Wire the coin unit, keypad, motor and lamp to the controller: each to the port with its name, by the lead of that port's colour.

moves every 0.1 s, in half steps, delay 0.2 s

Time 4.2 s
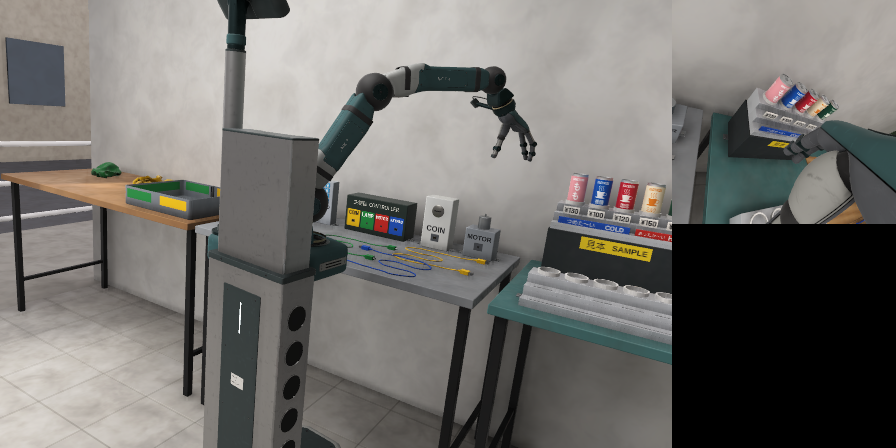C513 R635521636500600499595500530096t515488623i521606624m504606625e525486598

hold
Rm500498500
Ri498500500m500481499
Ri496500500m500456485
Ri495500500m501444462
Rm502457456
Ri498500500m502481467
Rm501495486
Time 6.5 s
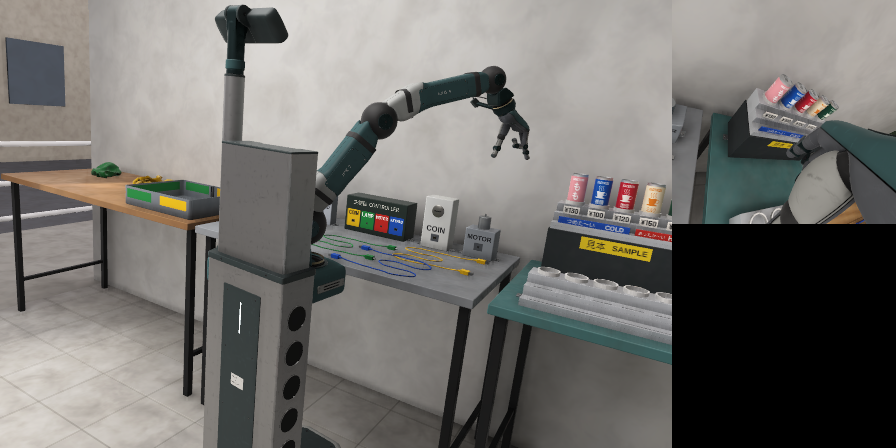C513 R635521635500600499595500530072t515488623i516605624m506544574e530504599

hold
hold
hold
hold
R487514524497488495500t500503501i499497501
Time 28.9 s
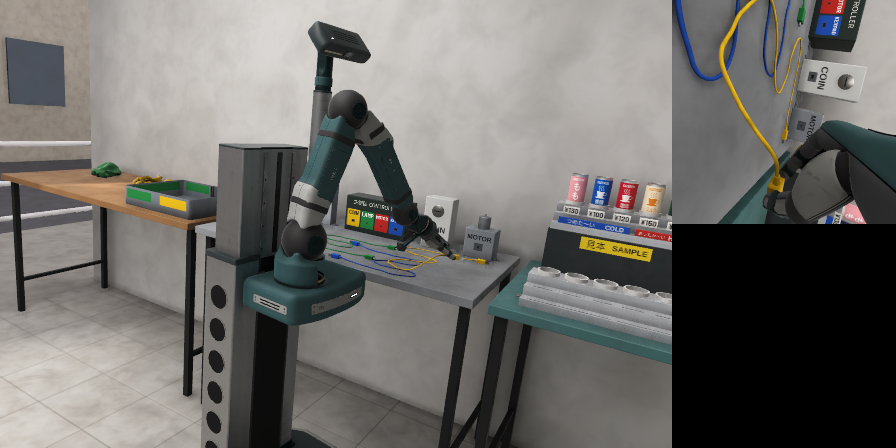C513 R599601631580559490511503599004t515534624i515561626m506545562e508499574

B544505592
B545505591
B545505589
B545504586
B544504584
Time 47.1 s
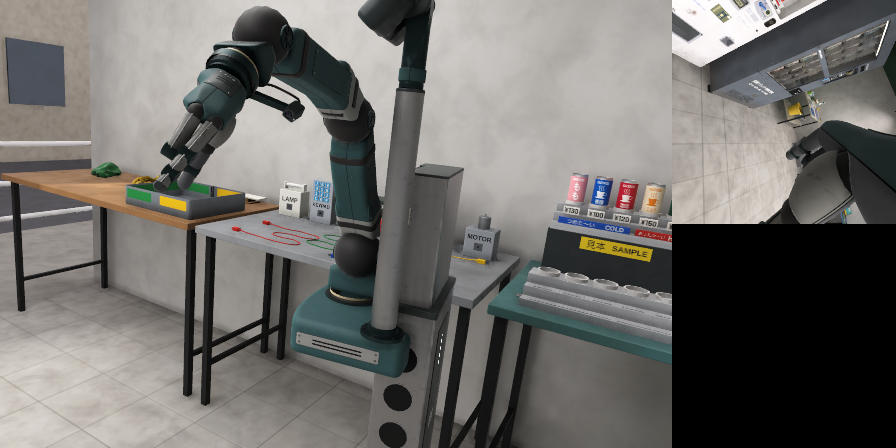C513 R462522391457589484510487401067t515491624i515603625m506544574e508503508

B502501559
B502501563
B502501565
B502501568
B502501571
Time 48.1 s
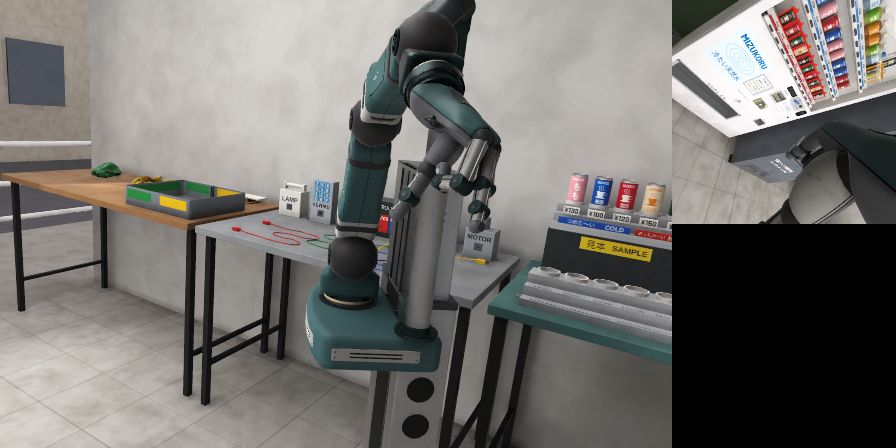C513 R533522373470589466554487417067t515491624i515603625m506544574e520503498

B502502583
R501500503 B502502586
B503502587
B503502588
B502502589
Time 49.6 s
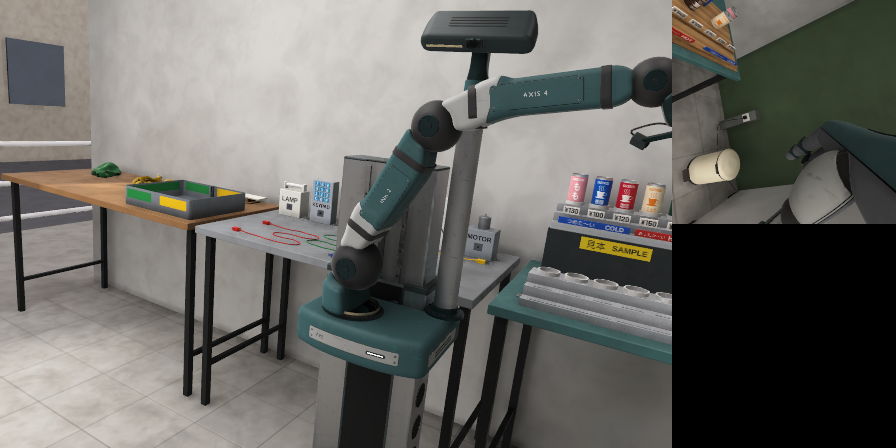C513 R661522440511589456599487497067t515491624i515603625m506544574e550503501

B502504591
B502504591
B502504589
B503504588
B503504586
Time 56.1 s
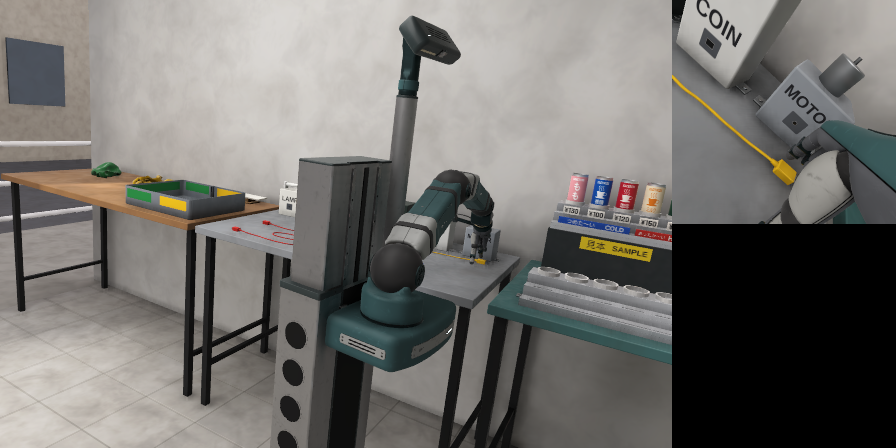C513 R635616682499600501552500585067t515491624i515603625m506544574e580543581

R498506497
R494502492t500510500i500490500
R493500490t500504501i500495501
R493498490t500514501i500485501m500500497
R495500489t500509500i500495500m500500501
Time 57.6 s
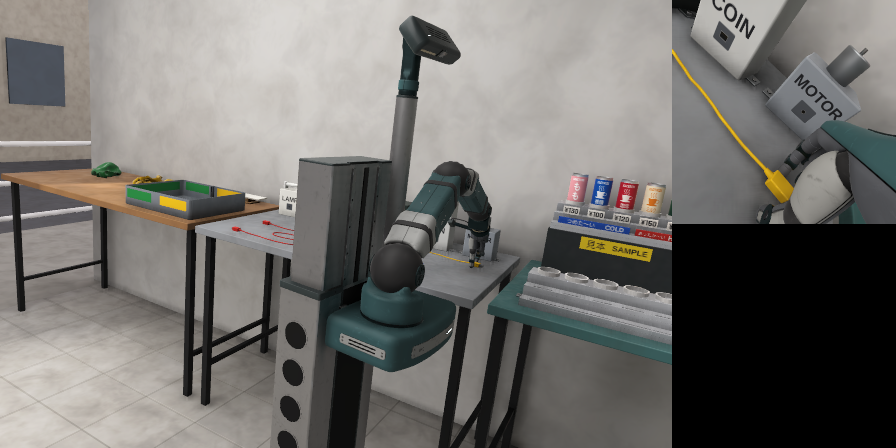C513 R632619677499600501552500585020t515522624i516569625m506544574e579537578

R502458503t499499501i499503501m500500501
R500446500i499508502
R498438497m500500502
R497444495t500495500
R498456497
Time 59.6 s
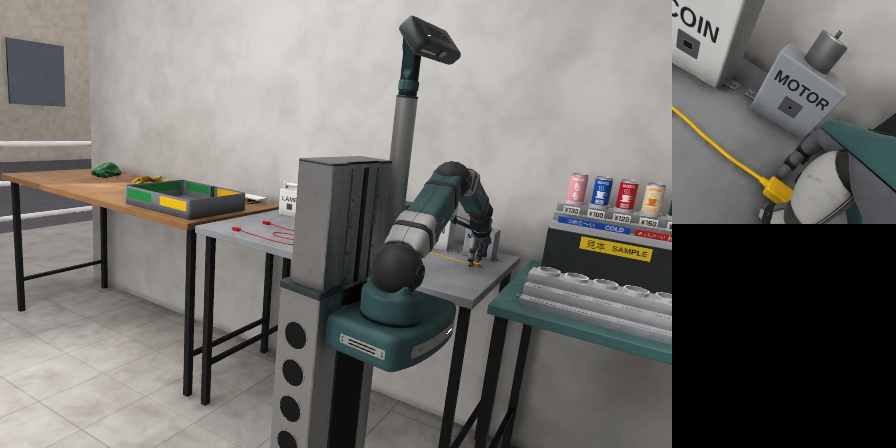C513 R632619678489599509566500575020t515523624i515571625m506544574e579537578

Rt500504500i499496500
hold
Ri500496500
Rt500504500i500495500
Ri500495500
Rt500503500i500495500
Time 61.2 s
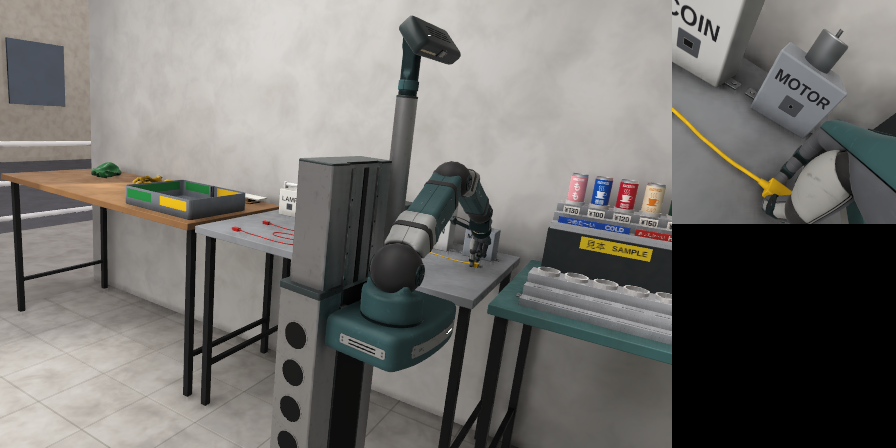C513 R632619678489599510566500575005t515531624i516558625m506544572e579537578

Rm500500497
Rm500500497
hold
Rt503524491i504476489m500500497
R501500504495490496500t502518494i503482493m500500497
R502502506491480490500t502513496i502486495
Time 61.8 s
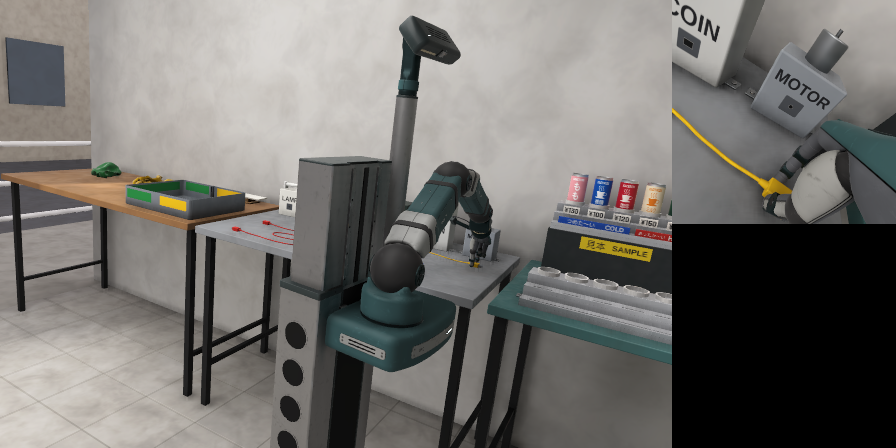C513 R632619678489599510566500575004t515532624i516558625m506544567e579537578

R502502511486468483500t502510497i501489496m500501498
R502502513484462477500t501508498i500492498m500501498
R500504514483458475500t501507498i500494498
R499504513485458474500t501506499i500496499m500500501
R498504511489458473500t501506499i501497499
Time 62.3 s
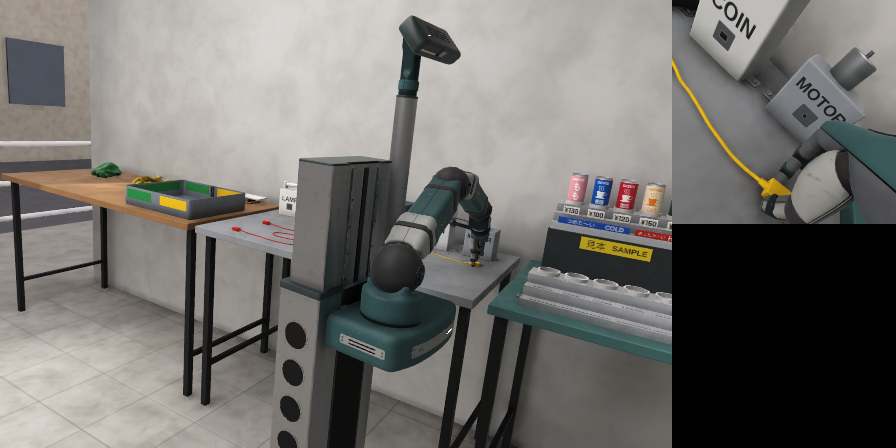C513 R633619680502600498547501588006t515530624i516558625m507545563e579541580

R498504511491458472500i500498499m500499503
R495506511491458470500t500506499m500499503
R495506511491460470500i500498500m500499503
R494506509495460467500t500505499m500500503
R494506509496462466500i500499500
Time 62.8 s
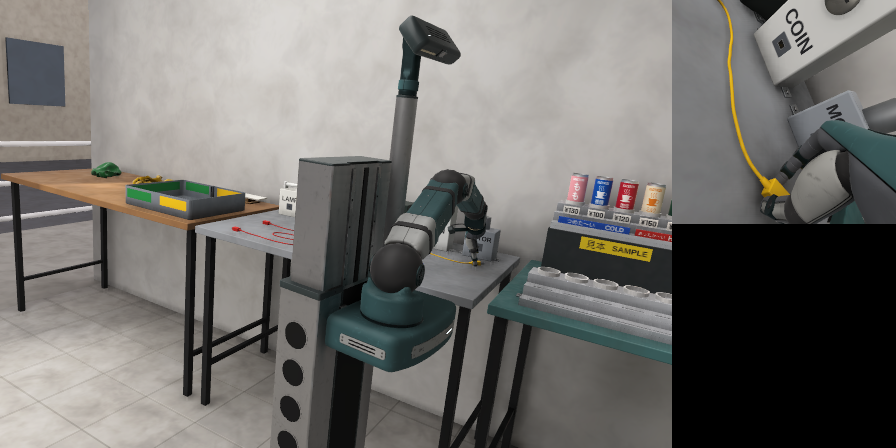C513 R634619683528596495512502599007t516529625i516558625m507544566e578543582

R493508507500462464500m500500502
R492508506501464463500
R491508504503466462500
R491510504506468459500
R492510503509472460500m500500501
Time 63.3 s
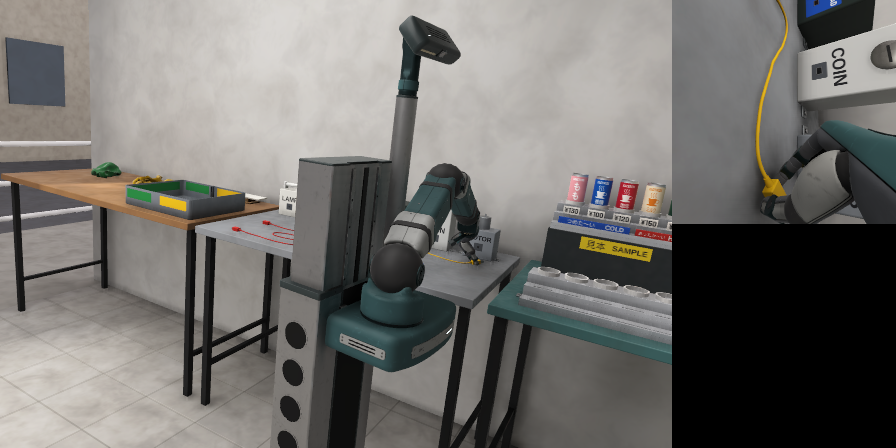C513 R633619685556582508480504598007t516529625i516558625m507544569e576539581

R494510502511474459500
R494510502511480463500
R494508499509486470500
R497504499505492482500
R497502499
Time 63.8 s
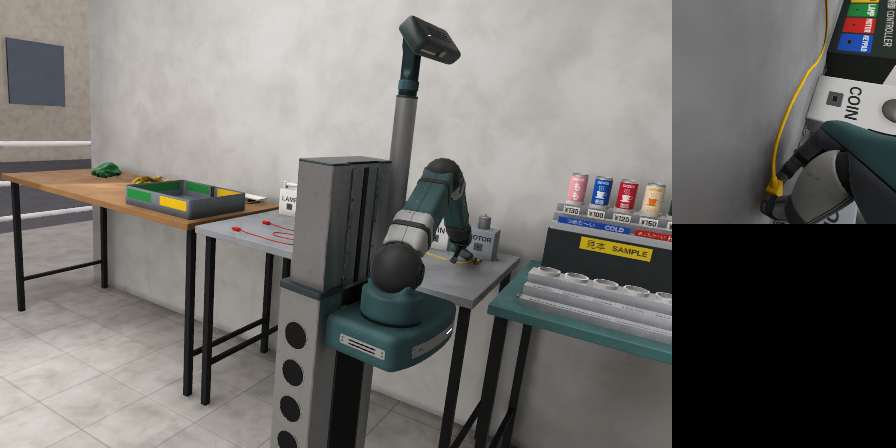C513 R632619686577557529461506592007t515529625i516559626m507544570e573536580

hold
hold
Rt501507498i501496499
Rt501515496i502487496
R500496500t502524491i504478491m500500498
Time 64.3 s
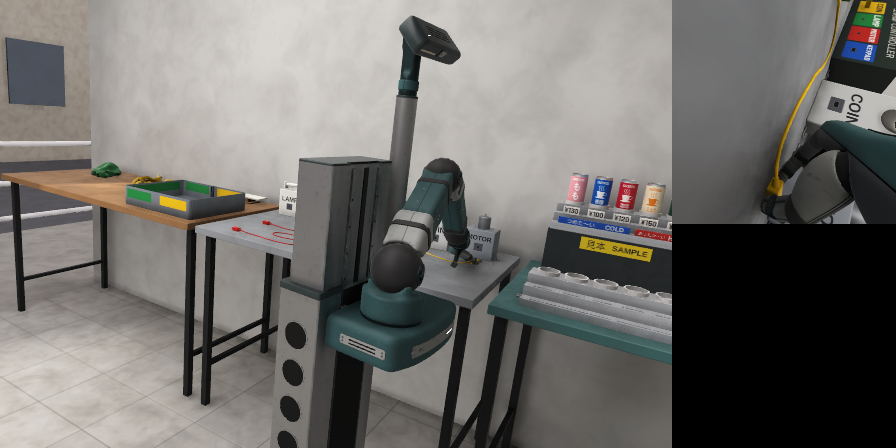C513 R632620686579553531459507591007t515530625i516559626m507544570e573536580

R500490500t503529488i506472487m500500497
R500476500t503525490i505475489
R500460500t502520493i504479492m500500497
R502444492m500500497
R504434478498502501500m500500497
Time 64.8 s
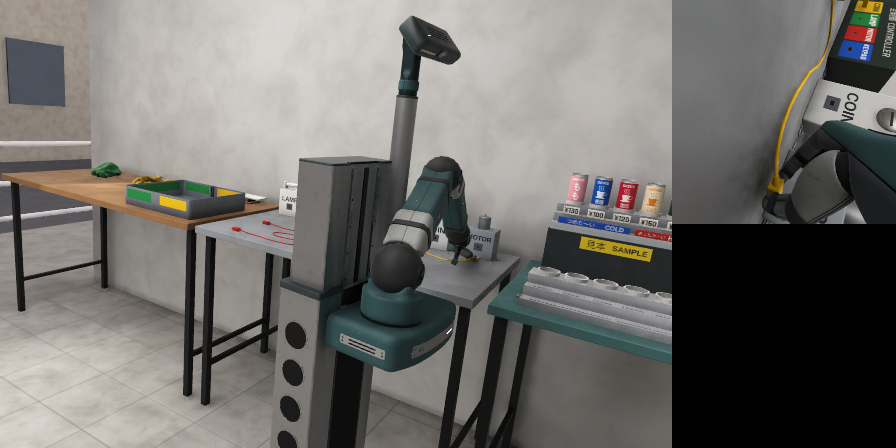C513 R632618686579553531459507591004t516532624i516559626m507544567e573534579

R512444446499506503500m500501497
R520460419499510503500
R523474402498512504500
R523480402498512504500t505522492i500476489
R521484413498512504500t506525490i501474487
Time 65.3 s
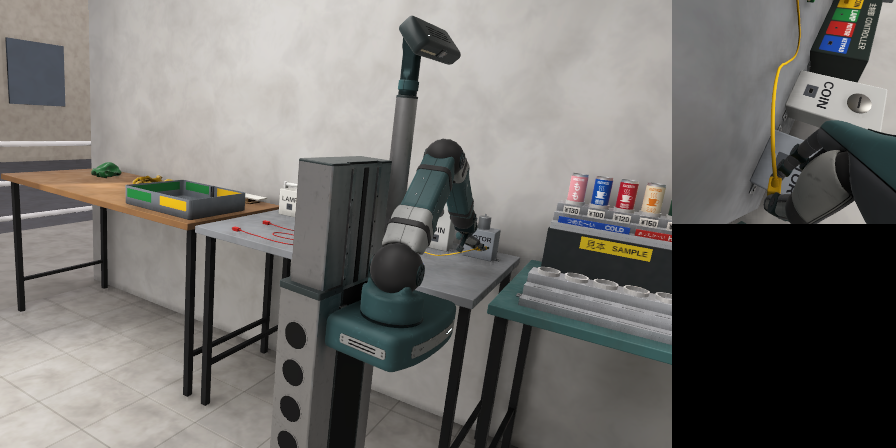C513 R635604674580554527464507593004t514533624i520559626m507545563e571523570

R519488432499510503500t507527489i502471486
R514494459i504472486
hold
Rt504528488
hold
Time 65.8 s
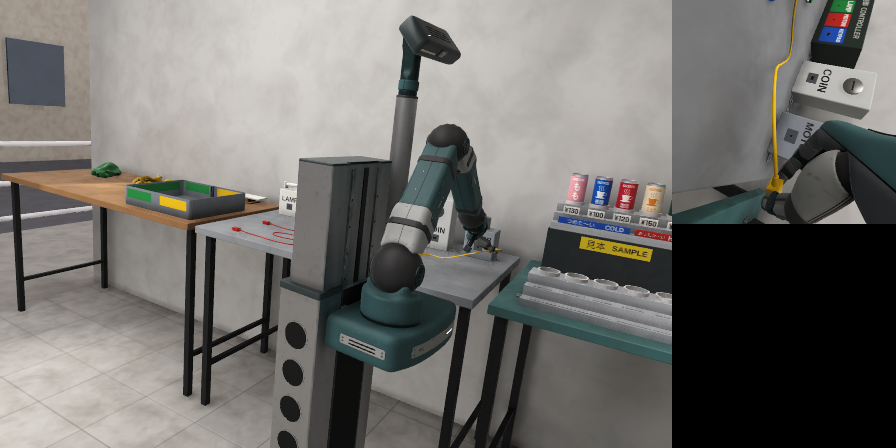C513 R638601657580556521470507595004t517532624i516558626m507545563e570514560

hold
hold
B501500501
Rt501528488i505473487 B504500506
B511500515
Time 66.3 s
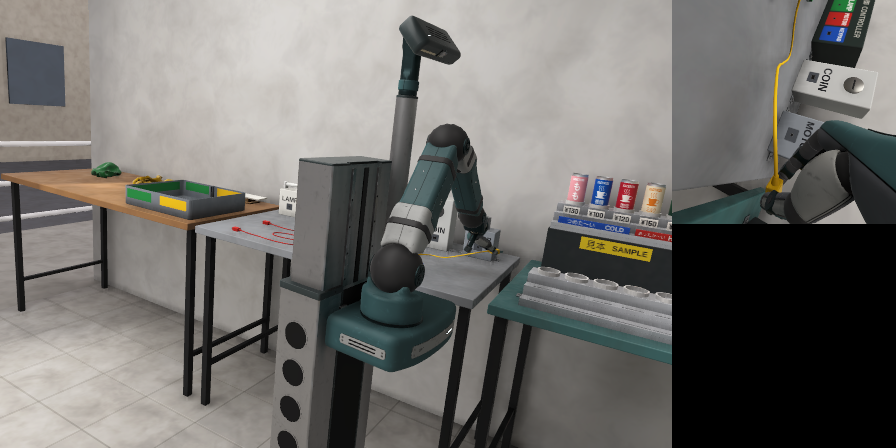C513 R639601657580556521471507595004t518532624i516558626m507545563e570514559

B519500527
R499498498 B527501538
B534501548
R498500501 B540502557
R500500500 B546503564
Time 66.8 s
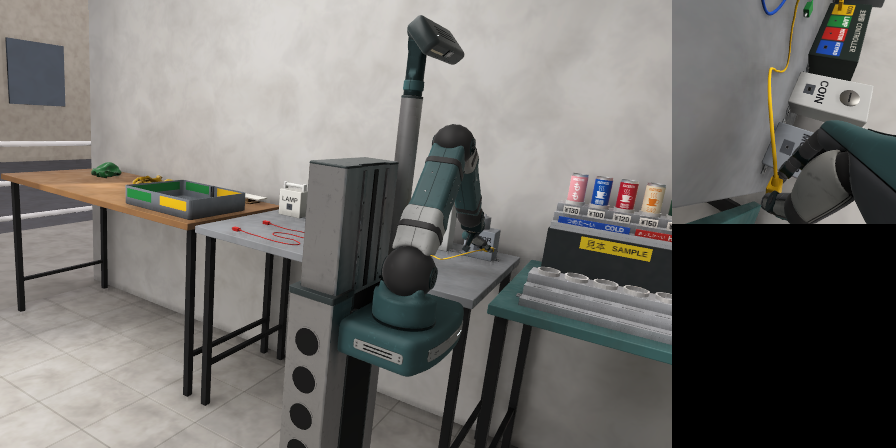C513 R634601661578556528462507592004t517532624i517558626m507545563e573514558

R498500501 B550503571
B554504575
R500500500 B557504580
B559505583
R500500500 B560505583
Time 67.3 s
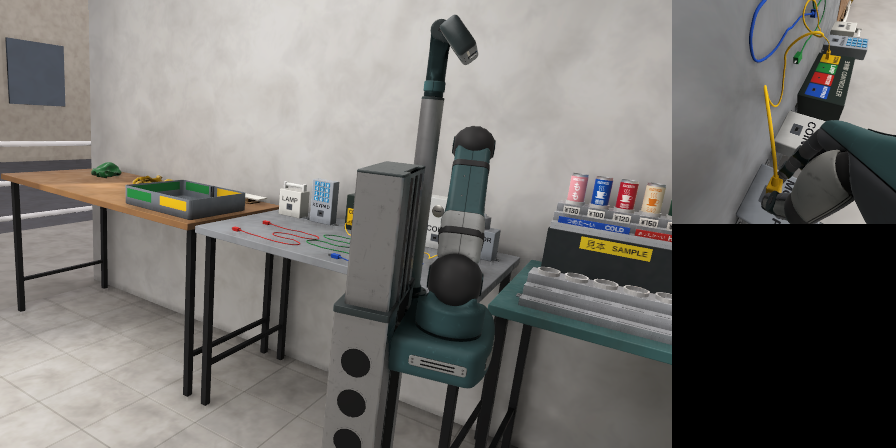C513 R618601670569556546441507580004t517532624i517558626m507545563e584514555

B560505583
B558505580
B555504578
B552504573
B549504567
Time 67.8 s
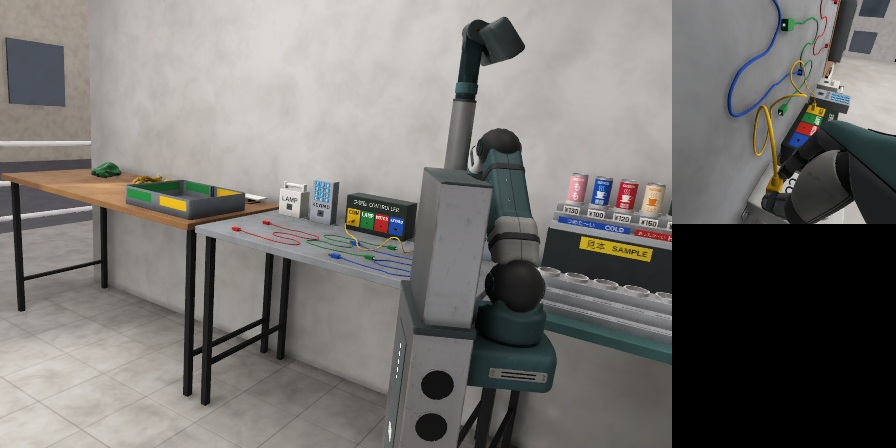C513 R598601676552556564420507559004t517532624i517558626m507545563e599514556

R500500500 B543503560
B537502550
R500500500 B530502541
B523501532
B515501521
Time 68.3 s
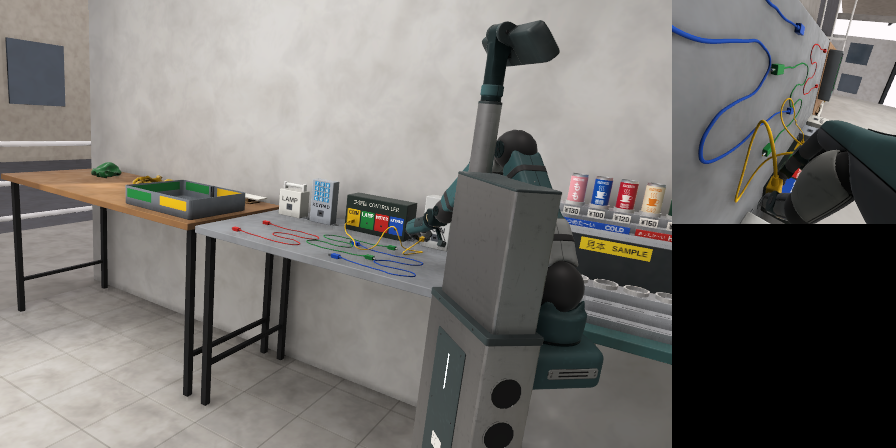C513 R583601676538556574409507541004t517532624i517558626m507545563e610514560

R500500500 B508501511
hold
hold
R501498498
hold
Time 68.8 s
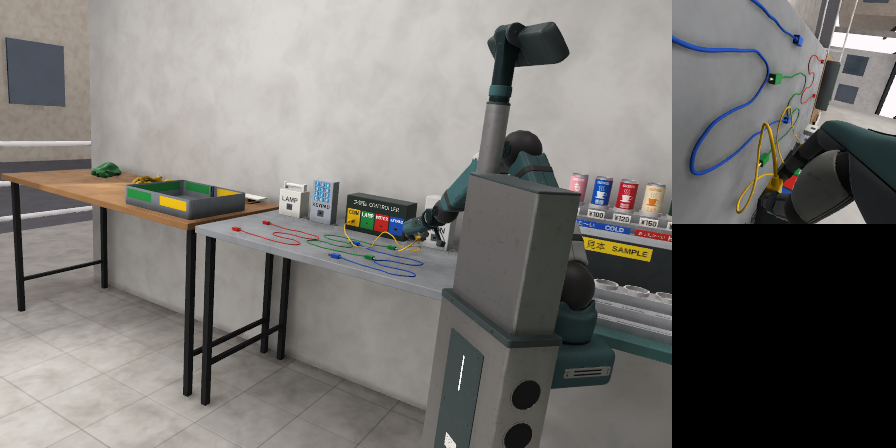C513 R580601676533556576407507535004t517532624i517558626m507545563e614514561

hold
hold
hold
R500500500
hold
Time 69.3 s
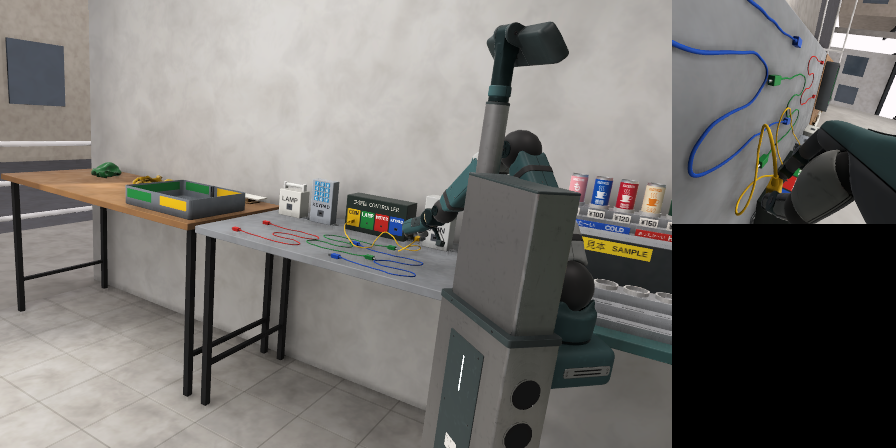C513 R579601676533556576407507535004t517532624i517558626m507545563e614514561

hold
R508502526501502498500
R516504554499504497500
R525506584499506496500
R529506598500506494500
R533510604500506494500
R531518597499506496500
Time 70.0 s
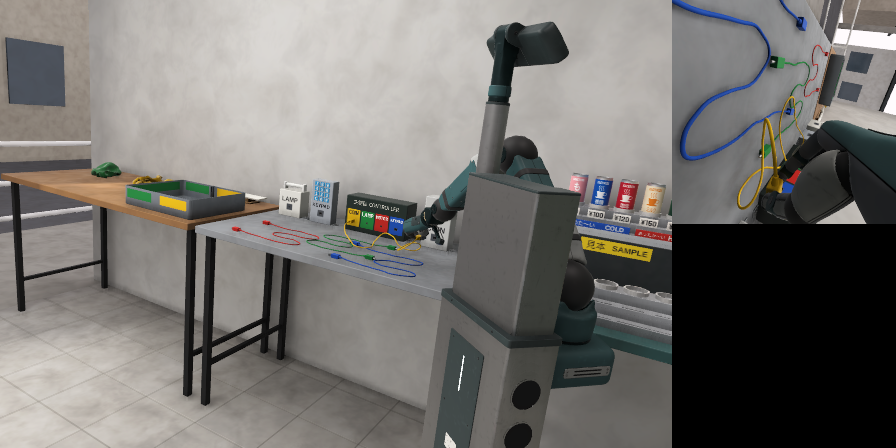C513 R582601685535556575408509537004t517532624i517558626m507545563e614518567

R528526575
R523534552501504498500
R518534533
R513528523502502501500
R506514513
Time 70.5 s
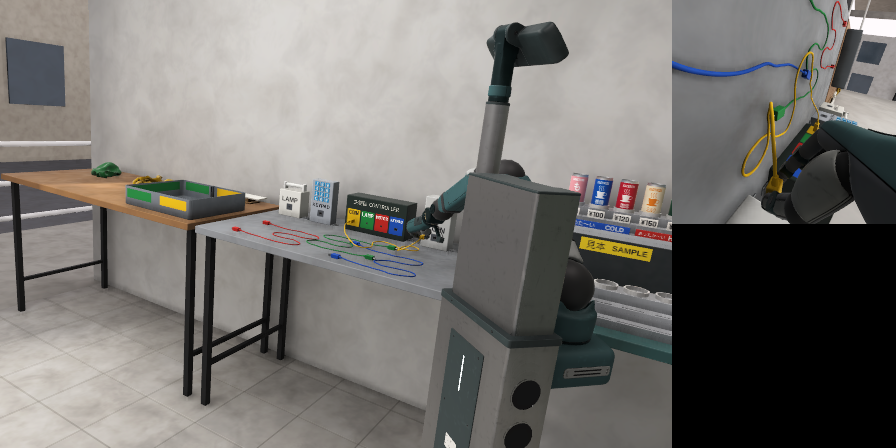C513 R590607707541555572410512542004t517532624i517558626m507545563e614534581

hold
R501500498500500500500
hold
hold
hold
R506498506501502503500
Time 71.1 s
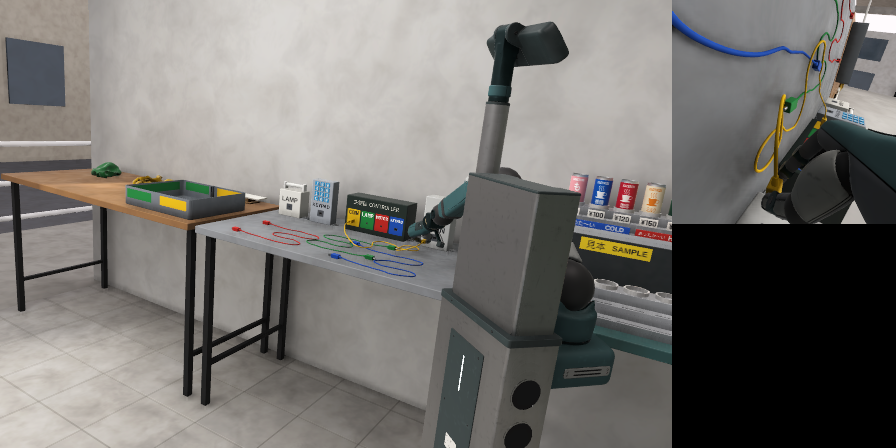C513 R591611710542555572411512543004t517532624i517558626m507545563e615538584

R514498515503504503500
R522498524504506506500
R527498528506508508500
R525498525506508508500
R519498519504506506500
R514498515
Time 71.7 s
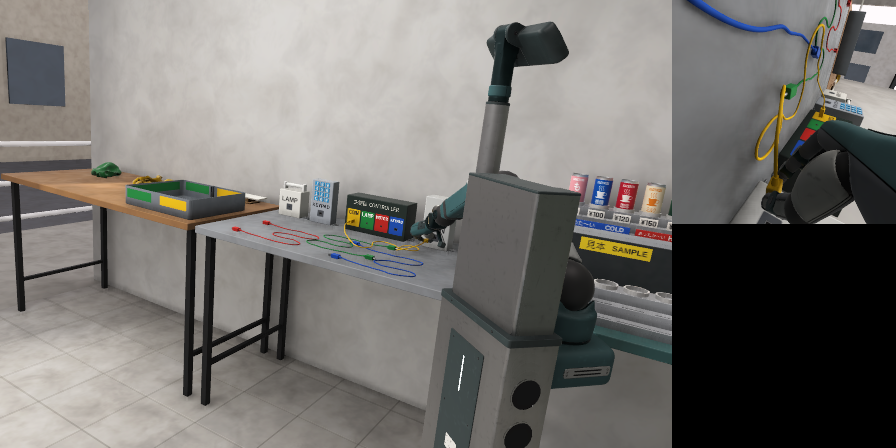C513 R595611714543555572412507547004t517532624i517558626m507545563e616541586

R510500514
R506500508
hold
R501498498500500500500
hold
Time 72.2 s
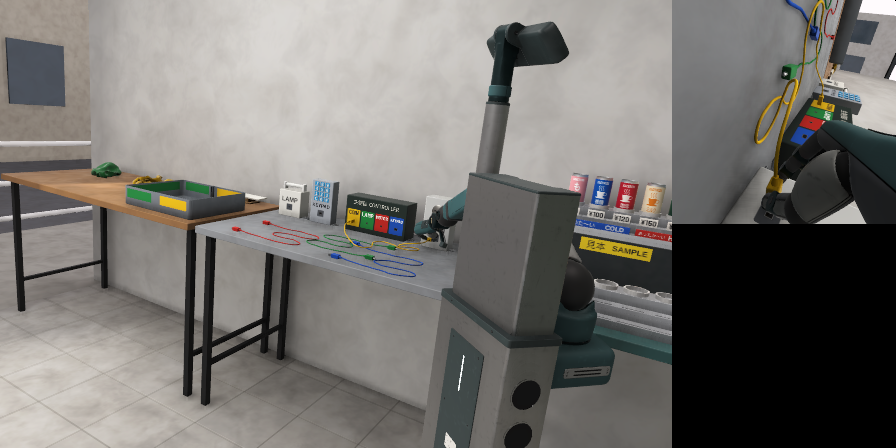C513 R599610718544554572413504550004t517532624i517558626m507545563e617545588

R502500501
hold
R504500501
R505498504503500499500
R506498508
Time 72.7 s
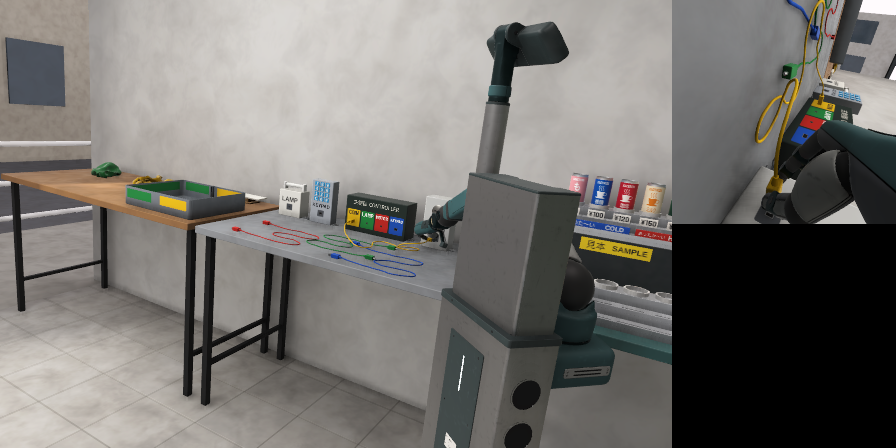C513 R599610718544554571413505550004t517532624i517558626m507545563e617545588

R505500510
R506500508
hold
R504500506500500500500
hold
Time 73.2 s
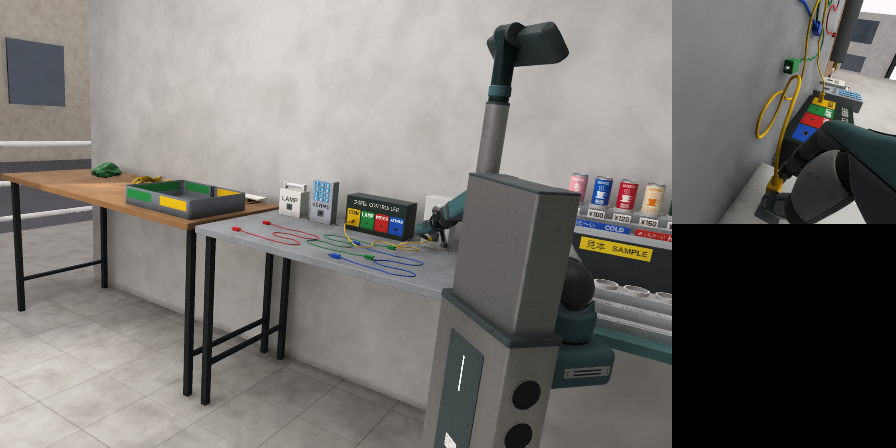C513 R600610720545553572414505550004t517532624i517558626m507545563e618546588

R503500503
Rt500528489i504472487
hold
R508500507t501531486i505469484
R516500514500502500500t501532486i505468483
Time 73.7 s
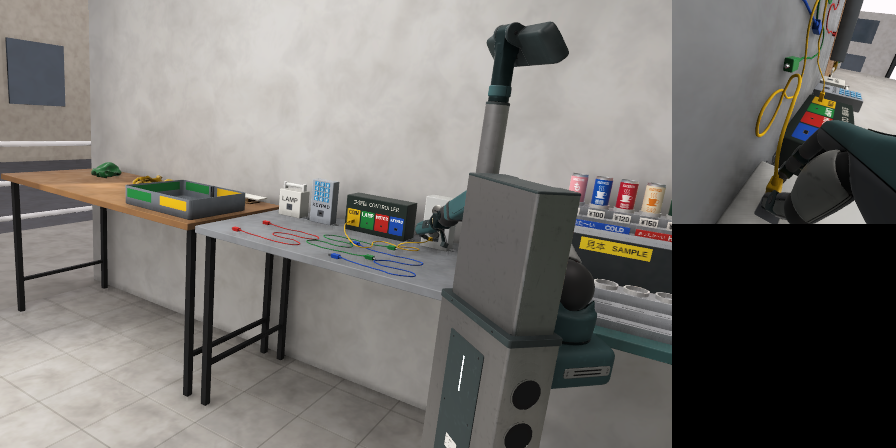C513 R600610720545553572414505550004t517532624i517558626m507545563e618547589

R523500520501502498500
R527500521501502498500i506468483
R523500520
R520500515t502532486i506468483
R520500515
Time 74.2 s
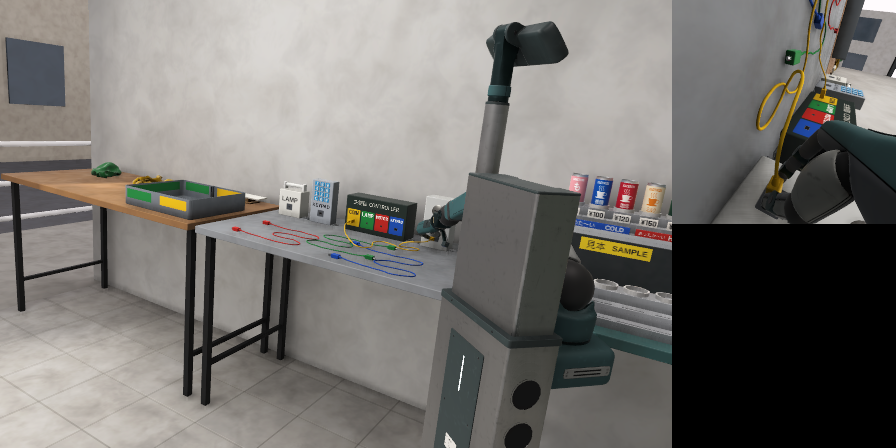C513 R602610722546553571414505551004t517532624i517558625m507545563e618549590

R520500515502502501500
hold
R515500511
R509500505
R502500501502500501500
R497498497
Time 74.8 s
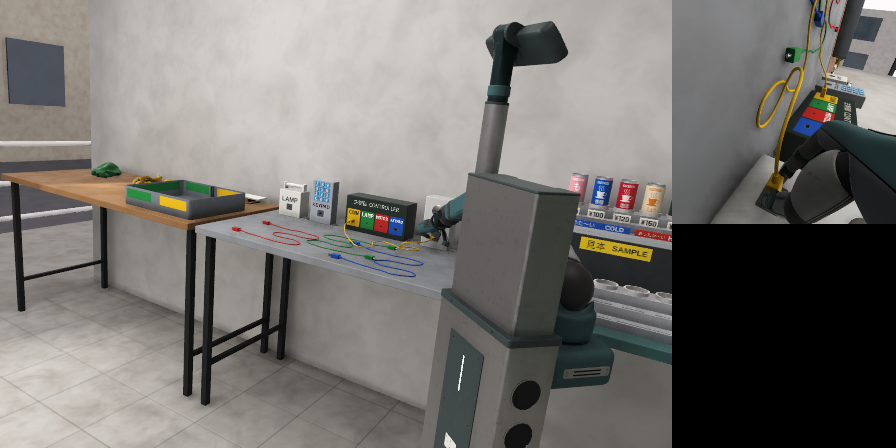C513 R602610722546554571414506551004t518533624i516559626m507545563e619549590

R493498496500500500500
R497498497500500500500
R497498497
R496498499
R496498499500500500500
